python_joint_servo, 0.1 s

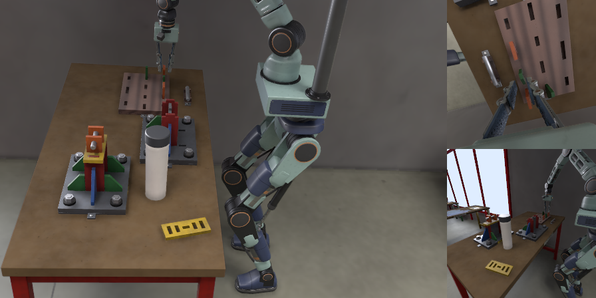R joints 32 40 -2 101 2 39 -125, 451 -279 864, 0 -1 -100, 100 0 0, 27. Torso joints 362. Base. Camera 456 1716 1839, -12 -82 -56, -99 8 10
arm.servo_j([0.551, 0.691, -0.039, 1.766, 0.030, 0.679, -2.173])
arm.gripper.move(0.027)
torso.move(0.362)
base.move(0.000, 0.000, 0.000)

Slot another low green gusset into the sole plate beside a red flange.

arm.servo_j([0.550, 0.702, -0.038, 1.763, 0.029, 0.670, -2.171])
